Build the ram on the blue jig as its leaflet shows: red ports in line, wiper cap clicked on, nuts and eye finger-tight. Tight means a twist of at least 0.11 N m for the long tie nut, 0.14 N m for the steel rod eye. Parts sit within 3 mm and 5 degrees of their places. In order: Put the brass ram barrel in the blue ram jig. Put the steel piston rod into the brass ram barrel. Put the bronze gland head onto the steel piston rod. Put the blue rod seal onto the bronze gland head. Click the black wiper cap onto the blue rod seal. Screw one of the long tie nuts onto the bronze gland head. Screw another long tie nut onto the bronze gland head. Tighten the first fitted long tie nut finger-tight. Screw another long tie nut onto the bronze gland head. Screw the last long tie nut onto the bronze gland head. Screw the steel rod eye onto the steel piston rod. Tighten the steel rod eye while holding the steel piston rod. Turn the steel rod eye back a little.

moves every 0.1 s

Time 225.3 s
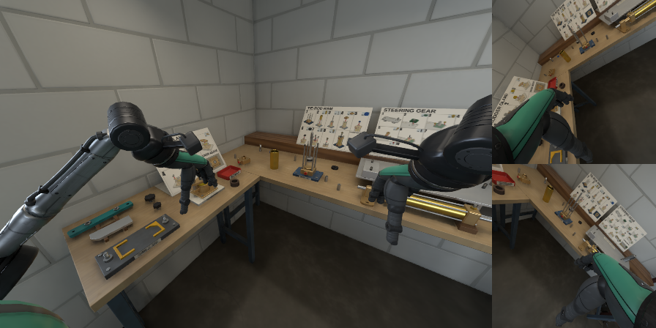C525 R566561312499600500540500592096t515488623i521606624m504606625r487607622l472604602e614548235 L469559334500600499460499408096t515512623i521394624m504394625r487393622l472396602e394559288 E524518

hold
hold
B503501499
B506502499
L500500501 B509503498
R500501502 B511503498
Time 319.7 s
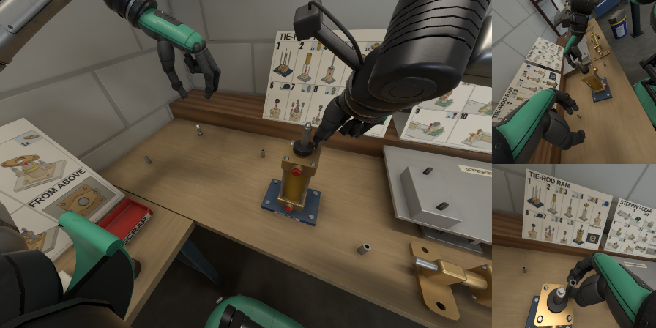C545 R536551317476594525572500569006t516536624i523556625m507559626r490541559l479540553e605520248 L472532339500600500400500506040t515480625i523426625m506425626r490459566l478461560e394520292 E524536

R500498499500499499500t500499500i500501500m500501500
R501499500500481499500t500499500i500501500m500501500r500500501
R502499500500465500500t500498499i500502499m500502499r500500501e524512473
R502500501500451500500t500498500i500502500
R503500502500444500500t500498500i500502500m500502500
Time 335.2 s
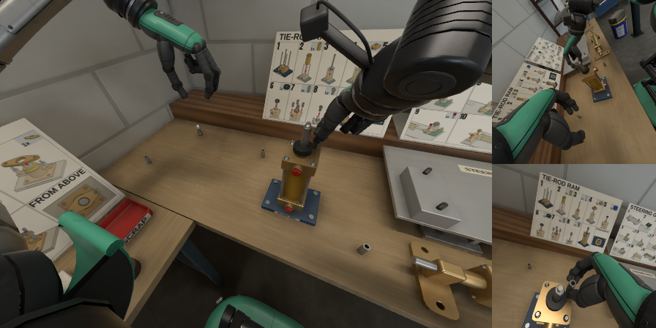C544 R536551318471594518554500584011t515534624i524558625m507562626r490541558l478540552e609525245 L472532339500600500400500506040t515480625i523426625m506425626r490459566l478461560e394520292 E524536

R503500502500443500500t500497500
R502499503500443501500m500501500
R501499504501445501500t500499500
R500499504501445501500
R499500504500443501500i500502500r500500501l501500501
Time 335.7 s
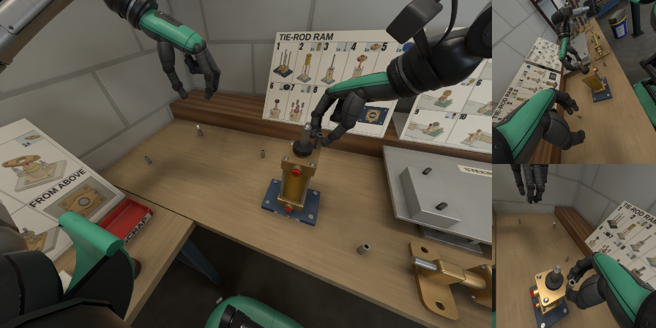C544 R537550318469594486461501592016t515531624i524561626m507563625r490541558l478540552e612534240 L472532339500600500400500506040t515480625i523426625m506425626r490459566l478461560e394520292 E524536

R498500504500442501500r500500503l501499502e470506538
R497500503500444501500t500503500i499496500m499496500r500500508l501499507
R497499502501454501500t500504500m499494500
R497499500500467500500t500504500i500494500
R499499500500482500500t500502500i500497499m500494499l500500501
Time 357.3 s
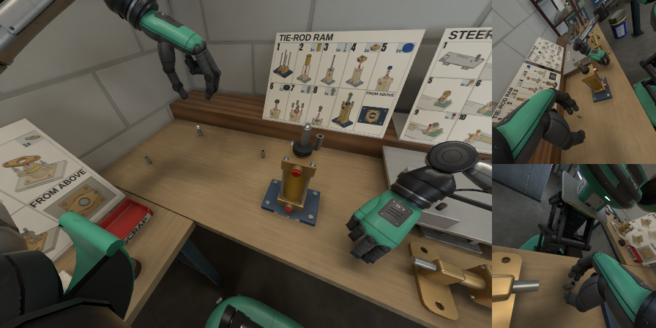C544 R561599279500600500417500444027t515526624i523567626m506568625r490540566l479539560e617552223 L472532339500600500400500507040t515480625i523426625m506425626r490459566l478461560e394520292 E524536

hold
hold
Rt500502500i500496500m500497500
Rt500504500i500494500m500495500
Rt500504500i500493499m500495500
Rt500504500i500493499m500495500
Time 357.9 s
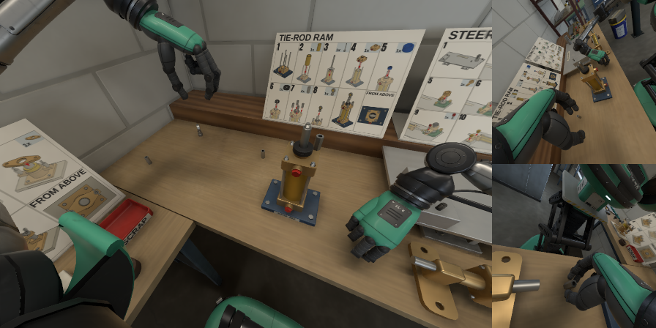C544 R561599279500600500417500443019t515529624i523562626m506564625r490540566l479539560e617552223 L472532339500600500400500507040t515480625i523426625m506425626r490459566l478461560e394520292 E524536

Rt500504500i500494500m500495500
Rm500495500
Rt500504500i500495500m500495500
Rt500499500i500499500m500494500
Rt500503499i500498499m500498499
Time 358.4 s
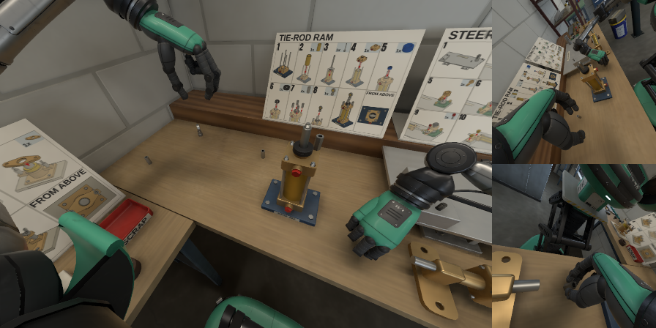C544 R561599279500600500417500443010t515531625i524556626m506557626r490540566l479539560e617552223 L472532339500600500400500507040t515480625i523426625m506425626r490459566l478461560e394520292 E524536

Rt501510497i499495498m500497497r500500498l500500498
Rt501514496i499494498m500496497r500500497l501500497
Rt501511497i499495498
Rt500511497i499495498r500500497l501501497
Rm499494497r500500497
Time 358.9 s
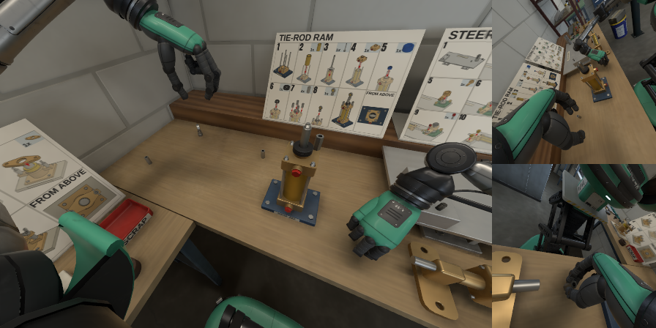C544 R561599279500600500417500444007t516534624i524554625m507557625r490540562l479540556e617552223 L472532339500600500400500507040t515480625i523426625m506425626r490459566l478461560e394520292 E524536

Rt501512496i498494498m499493497l500500498
Rr500500497l500500498
hold
R499498500r499501497l500501498
R499491500500501500500m500492497l500501498
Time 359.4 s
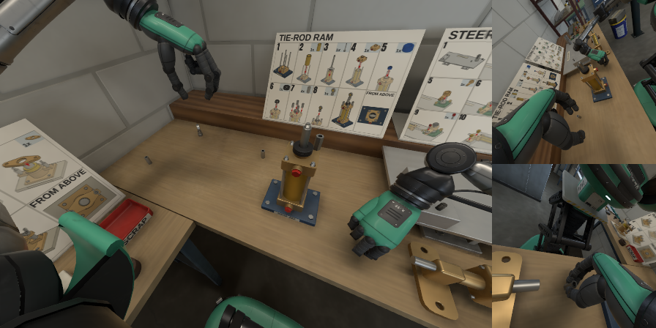C544 R561599279500600500417500444006t516535624i523554625m506557625r490541558l479540553e617552223 L472532339500600500400500507040t515480625i523426625m506425626r490459566l478461560e394520292 E524536

R499480500500502500500
R499463501500507500500t500512496m500492496r500501499l500501499
R497448503500511500500e505481500
R492440506500514500500t500513496i499494498r500501499e504478503
R487439509500516500500t500514496i499493498m500492496r500501499e501479509
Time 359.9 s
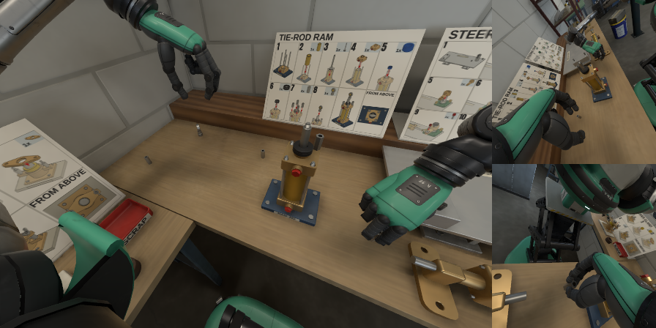C544 R559579281500600501410500455006t516535624i524554625m506557625r490542556l478542551e619545223 L472532339500600500400500507040t515480625i523426625m506425626r490459566l478461560e394520292 E524536

R480441514500516500500t500515495i498493497m500491496e497480517
R475445519500516501500e493480524
R468450524500516501500
R463456528500515501500m499490495
R458462531500514500500
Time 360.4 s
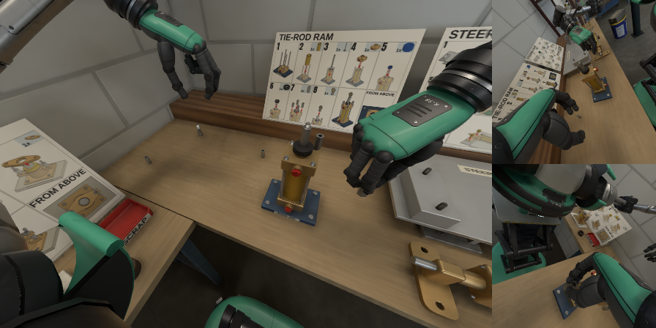C544 R546552291500600500402500482006t515535624i523553625m507557626r490543556l478542551e614535237 L472532339500600500400500507040t515480625i523426625m506425626r490459566l478461560e394520292 E524536

R455467533500515500500e475478537
R453474534501517500500e474477533
R454480533501518500500e474479528
R461494528501517501500e479488521
R471507522501514501500e487496512
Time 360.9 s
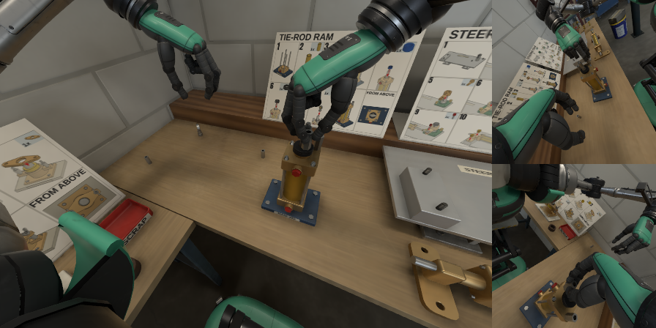C544 R523540307501600499401501510006t515535624i523553625m506557626r490543556l478542551e601525253 L472532339500600500400500507040t515480625i523426625m506425626r490459566l478461560e394520292 E524536

R484520513501511501500
R493523506501508500500
R499517501
R500507500501502500500
hold
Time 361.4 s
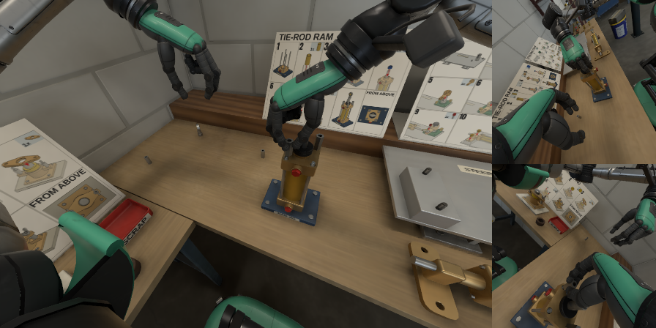C544 R518548310500600500403500522006t515535624i523553625m506557626r490543556l478542551e600527254 L472532339500600500400500507040t515480625i523426625m506425626r490459566l478461560e394520292 E524536

hold
R500503500502499502500
R500505500503499503500
R500507499
R500506499
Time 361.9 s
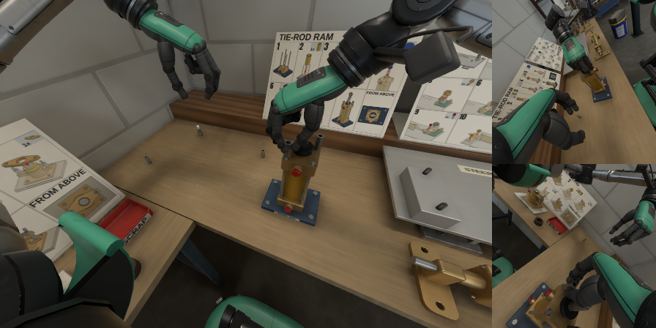C544 R518550311497600503402497522006t515535624i523553625m506557625r490543556l478542551e602529253 L472532339500600500400500507040t515480625i523426625m506425626r490459566l478461560e394520292 E524536

R500504500
hold
Ri499495498
hold
R501503501500501500500t501516494i499494498m499490495
R500502500500508500500t501517494i498493498m499489495
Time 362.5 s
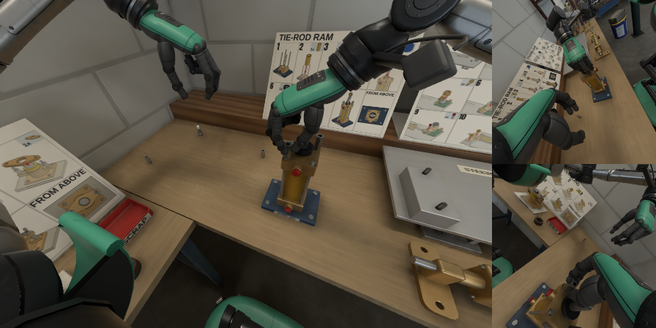C544 R518550311497600503403496523005t515535624i524553625m506557625r490543556l478542551e602530253 L472532339500600500400500507040t515480625i523426625m506425626r490459566l478461560e394520292 E524536

R500502500500516500500t501517494
R499501501500525500500i498493497m500489495
R499500501500530500500e509485489
R500500501500528501500
R500500501500521501500t500513496i499495498m500492496
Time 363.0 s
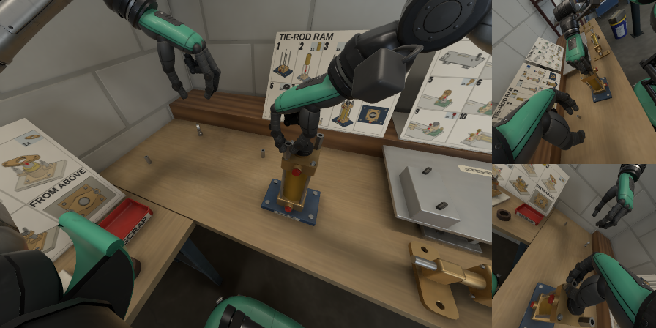C544 R518550311498600504421496562005t515535624i524553625m505557625r490543556l478542551e606524248 L472532339500600500400500507040t515480625i523426625m506425626r490459566l478461560e394520292 E524536

R500500501500512500500t500504499i500498500m500497499
R500500500501504498500t500499500i500501500m500501500
R500501499508492493500t500499500
R499501498516481486500t500498500i499502500m500501500e500495499
R499501496523472480500t500498500i499502500m500502500
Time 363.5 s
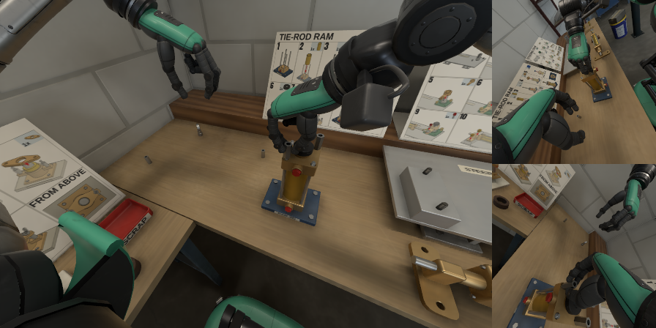C544 R518551311509598519415498553010t515532624i524556625m505559626r490543556l478542551e606522248 L472532339500600500400500507040t515480625i523426625m506425626r490459566l478461560e394520292 E524536

R500501496526468477500t500503500i500497500m501500500r500498510l501497509
R502502497521471483500t500504501i500499500e504499494
R502502498512480490500t500504501i500499500m501499500
R502501500505501496500t500503499i499495499m500498499l500500501
R499502502501523499500t500510496i498490497m500494497r500500498l500501498
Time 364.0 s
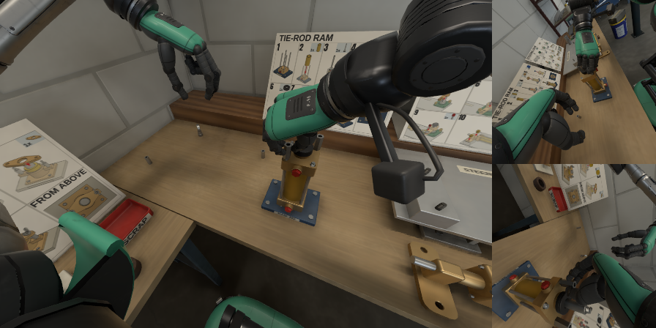C544 R518551310521586547405507529009t516535625i525558627m506560626r490541566l479539559e607521246 L472532339500600500400500507040t515480625i523426625m506425626r490459566l478461560e394520292 E524536

R497501503499543500500t501516493i497486494m499490495r500500497l501500497
R497501504499554500500t501518493i497486494m499489495r500500497l501500497e462467527
R498500505500560500500t502518493i497488495r500500497e451466530
R499500506500561500500m500491496r500500497l500500498e443472530
R500500506500561499500r500500497l500500498e439474525
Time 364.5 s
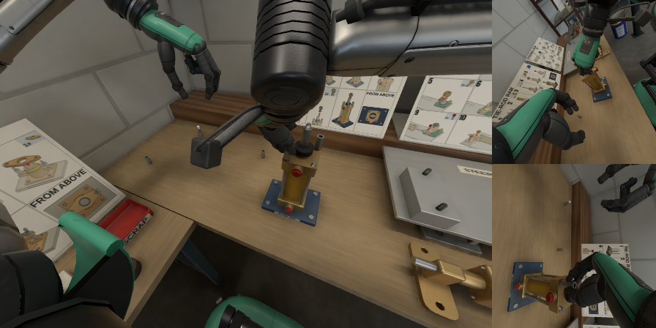C544 R518551311549587508469508595006t515535624i525555625m506558625r490540561l479539555e588507259 L472532339500600500400500507040t515480625i523426625m506425626r490459566l478461560e394520292 E524536

R500501505500561499500r500500497l500500498e434464513
R502500505500560499500l500501498e436468507
R503499504500557499500r500501498l500501498e447488508
R503500503500546500500t502517494i497490497m499493497r500501498l500501498e463504510
R502500501500533500500t502513495i497492497m499494497
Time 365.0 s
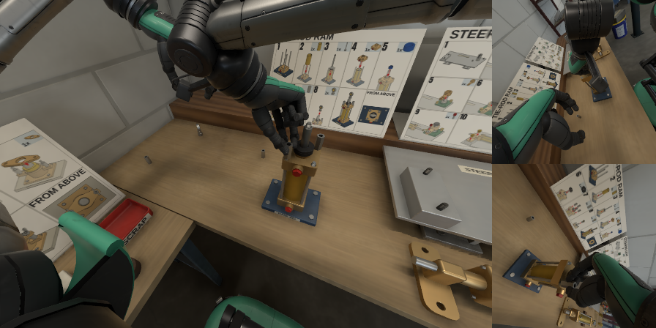C544 R518551312536586464559508580006t515535624i525555626m506558625r490541557l479540552e560498264 L472532339500600500400500507040t515480625i523426625m506425626r490459566l478461560e394520292 E524536

R502500500501518500500t501505499i499497499m500498499r500500501l500500501
R501500499500505499500t500499500i500500499m501500500r500499501e495498499
R499500497500487500500t500499500i501501500m501501500
R498500496500471500500t500499500i500502500m500502500
R499500495500456500500t500498500i500502500m500502500
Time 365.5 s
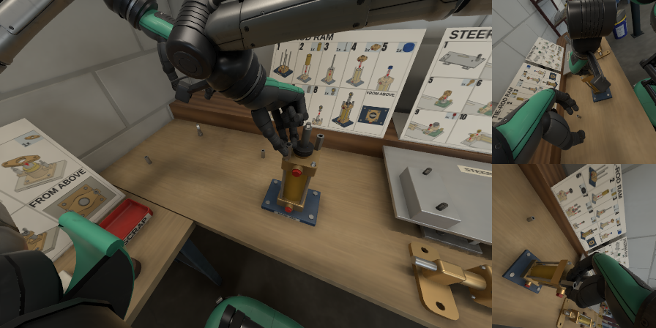C544 R518551312541586470547508588011t516533624i525558626m507560625r490540558l478540553e560497264 L472532339500600500400500507040t515480625i523426625m506425626r490459566l478461560e394520292 E524536

R499500495500446500500t500497500i500502500m500503500e544491484
R499499494500440500500t500497500i500502500e554495480
R500499493500438500500t500499500i500501499e562503476
R502499493500437501500t500501500e566516474
R503500494501437501500i499500499e565526471
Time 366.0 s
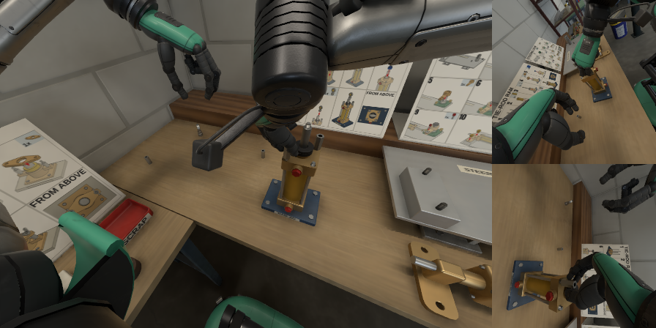C544 R518551311547586519449509586016t516531624i525561625m507563625r490540558l478540553e586497254 L472532339500600500400500506040t515480625i523426625m506425626r490459566l478461560e394520292 E524536

R504499495501440501500e557531471
R504499496501444500500t499501500i498499500m499498500r500500507l501499506
R503498497501454500500t499505500i499501500m499495500r500500508
R503499498501464501500m499495500l500499505
R502499500501478501500t500505500m500499500
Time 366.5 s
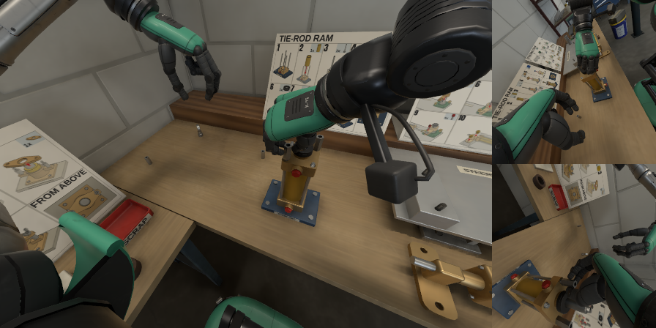C544 R519551311519586547403508523011t515535624i524563625m506560626r491540566l479539559e606511244 L472533339500600500400500507040t515480625i523426625m506425626r490459566l478461560e394520292 E524536

R501499500501490501500t500504500m500500499
R499499500501507501500t501504498i500498499m500496498
R497499500500524500500t501510496i499494498m500492497r500500497l501501498
R495499501500541500500t501512495i499492498m500491496
R494499502500552500500t501513495i498492498m500492497r500500497l501500497
